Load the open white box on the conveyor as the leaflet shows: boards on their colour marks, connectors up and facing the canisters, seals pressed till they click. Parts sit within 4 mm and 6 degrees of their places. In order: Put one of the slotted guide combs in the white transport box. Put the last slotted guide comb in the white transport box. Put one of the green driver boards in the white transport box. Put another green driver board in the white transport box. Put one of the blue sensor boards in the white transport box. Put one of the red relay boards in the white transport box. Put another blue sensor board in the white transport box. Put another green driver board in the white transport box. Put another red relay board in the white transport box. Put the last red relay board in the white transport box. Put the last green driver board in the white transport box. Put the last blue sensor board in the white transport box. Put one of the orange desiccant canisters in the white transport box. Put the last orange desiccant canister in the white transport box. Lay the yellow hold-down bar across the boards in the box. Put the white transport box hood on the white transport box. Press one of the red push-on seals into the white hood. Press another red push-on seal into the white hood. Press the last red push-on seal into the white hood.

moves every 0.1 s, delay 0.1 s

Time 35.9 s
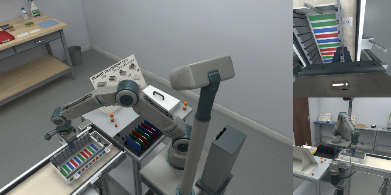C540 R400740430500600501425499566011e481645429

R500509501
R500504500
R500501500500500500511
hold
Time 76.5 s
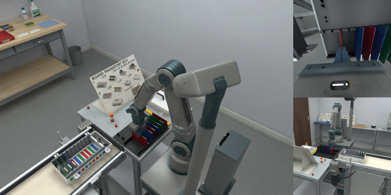C540 R491755460501600499566500575001e527621430

R500476500
R501473499
R500476499
R497471500
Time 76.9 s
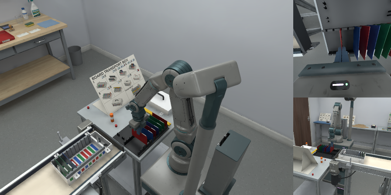C540 R491747460501600500566500575001e534619425

R495463497
R486453491
R475448485
R461455478
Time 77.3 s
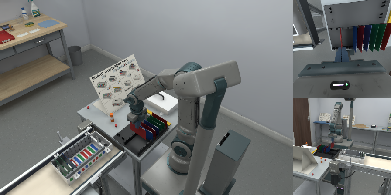C540 R486728457500600500566500575001e547618417

R451466472
R444478468
R441488466
R441493465
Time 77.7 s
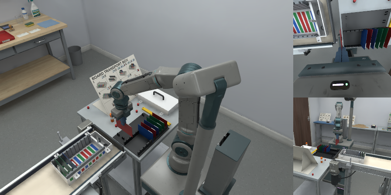C540 R465714445501600500566499575001e537618419

R441495466
R440496466
R440497466
R442498467
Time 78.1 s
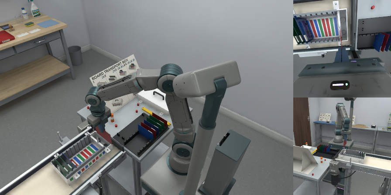C540 R442712432501600500566499575001e523622421

R445499469
R449502471
R454506474
R465512480
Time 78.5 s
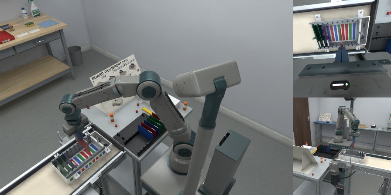C540 R417712419501600500566499575001e502630421

R478516488
R490516495
R497514499
R500509500
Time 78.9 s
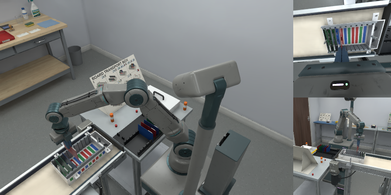C540 R406718413501600500566499575001e491637419

hold
hold
hold
hold
hold
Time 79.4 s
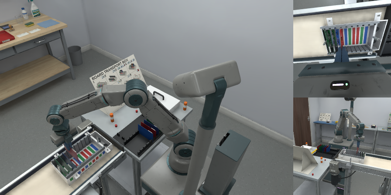C540 R406720413501600500566500575001e491638419

hold
R500503501
R500506501
R500507501
R500507500
R500507500
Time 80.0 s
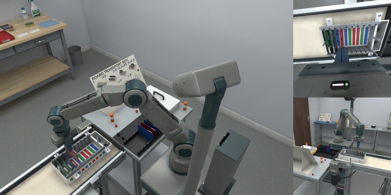C540 R406723413501600500566500575001e490638420

R500506500
R500504500
hold
R501500500
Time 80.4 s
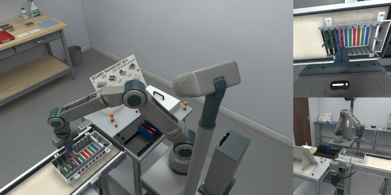C540 R406725413501600500566500575001e490639420

hold
hold
hold
R500507500
R500516500
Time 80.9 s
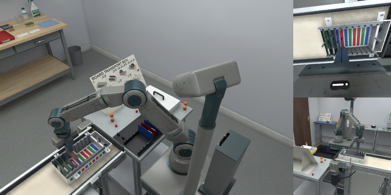C540 R406726413501600500566500575001e489639420

R499522500
R499523500
R500522500
R500520500
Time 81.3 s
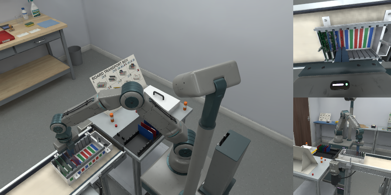C540 R406735413501600500566500575001e487641420

R500516500
R501512500
R501506500
R500501501500500500511
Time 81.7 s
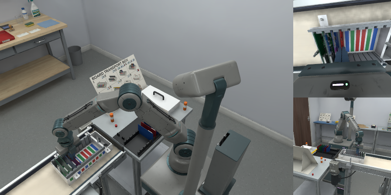C540 R406742413501600500566500575001e485643420

hold
hold
hold
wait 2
R500491500
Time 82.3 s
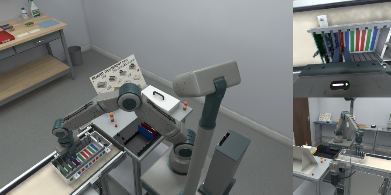C540 R406742413501600500566500575012e484643420

R500482500
R502479500
R506481503
R517479511
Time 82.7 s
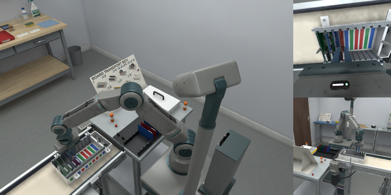C540 R406736413501600500566500575012e487641420

R532479520
R544485528
R551493532
R554500534
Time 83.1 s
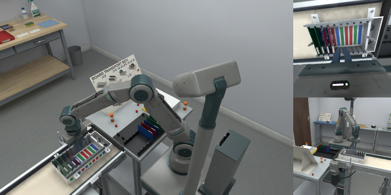C540 R419728421500600500566500575012e499632422

R555504534500500500503
R554505534
R553505534
R553506534
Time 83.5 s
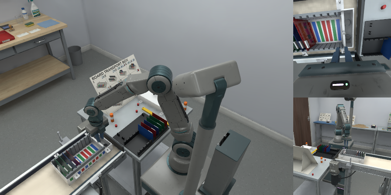C540 R443728435500600500566500575015e517623424

R554506534
R554506534
R554506534
R552506533
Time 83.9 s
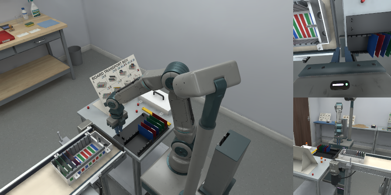C540 R470731451500600499566501575015e535619422

R550507531501500500500
R546510530
R543512527
R534516522
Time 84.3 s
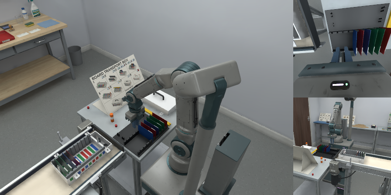C540 R491735464499600500566501575015e542618421

R525519517
R513517509
R504513503
R501507500
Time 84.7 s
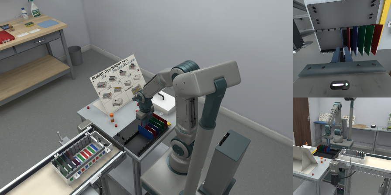C540 R500742470500600500566501575015e540619425

hold
hold
hold
hold
hold
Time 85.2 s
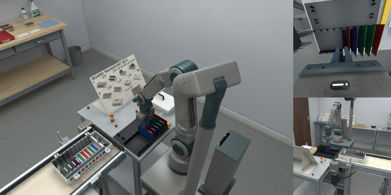C540 R500744470500600500566500575015e539619426

hold
R499509500
R499518500500500499500
R499520500
R499517500
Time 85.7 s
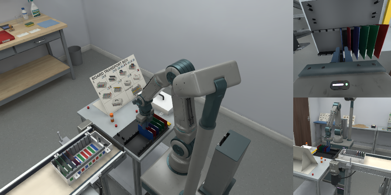C540 R500749470501600500566500575015e536620428

R500515500
R500514500
R500508500
hold
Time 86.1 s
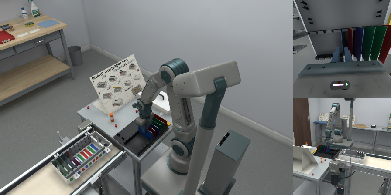C540 R500755470501600500566500575015e530622434

hold
R500500500500500500485
hold
hold
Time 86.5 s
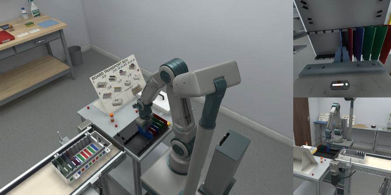C540 R500755470501600500566499575001e530622434

hold
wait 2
R500488500
R500477500
R501474500
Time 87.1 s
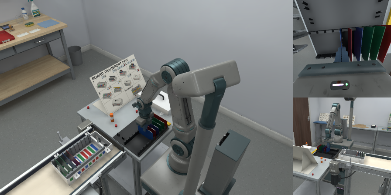C540 R500750470501600500566500575001e534620430

R500476500
R498474499
R494468496
R484459490
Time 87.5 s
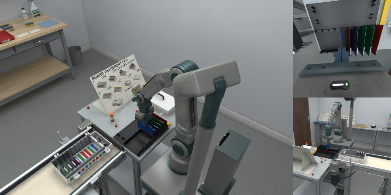C540 R499740470501600500566499575001e540619425

R472454483
R461459476499500500500
R453469471
R447479468
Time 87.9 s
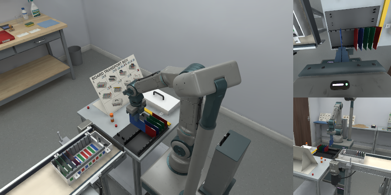C540 R483720460501600500566500575001e546618417

R445485466
R444488466
R444489467
R444490467
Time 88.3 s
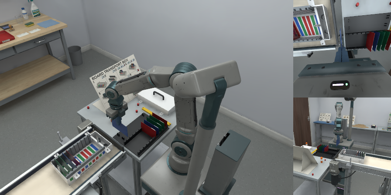C540 R461715447501600500566499575001e538618420

R445490466
R445490466
R446491467
R448494469
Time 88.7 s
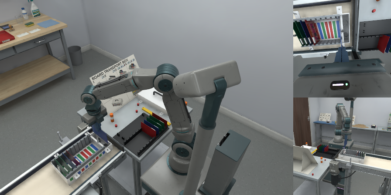C540 R437711433501600500566499575001e522622423

R450497470
R454504472e459520493
R460512475e463520492
R473518483
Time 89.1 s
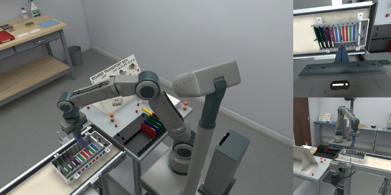C540 R416711420501600500566499575001e503630423

R486520493
R495518499
R499515500
R500509500
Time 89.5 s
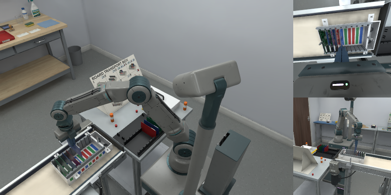C540 R410719417501600500566500575001e494635422

hold
hold
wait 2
R501500500
hold
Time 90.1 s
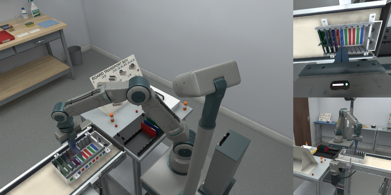C540 R410721417501600500566500575001e494636422

hold
hold
R500503500
R500506500
R500507501
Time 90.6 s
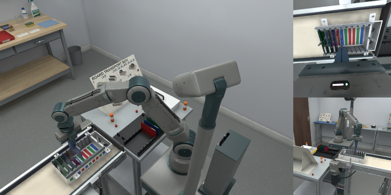C540 R410721417500600500566500575001e494636422

R500507501
R501507500
R501506500
hold
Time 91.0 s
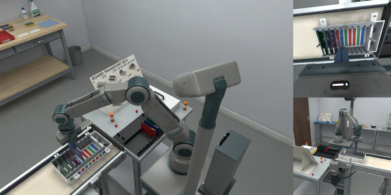C540 R410724417501600500566500575001e493636422

hold
R500500500
R500500500
R500501500
R500507500
R500515500
